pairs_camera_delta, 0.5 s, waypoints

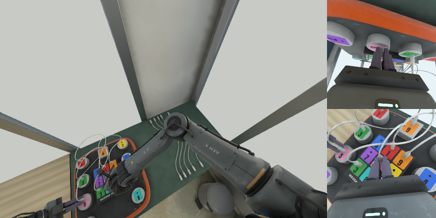R -321 380 620, -67 27 69, 25 -79 55, 10. L -434 477 563, 54 15 83, -54 -69 48, 10. Base. Camera 1669, 0 -57 -82

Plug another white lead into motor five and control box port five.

R: position x=+0 y=+0 z=+0 rotation rx=-0.5 ry=+0.1 rz=-0.1 grip=+15 | L: position x=+0 y=+0 z=+0 rotation rx=-0.1 ry=-0.1 rz=+0.1 grip=+15 | base forward=+0 left=+0 turn_left=+0.0
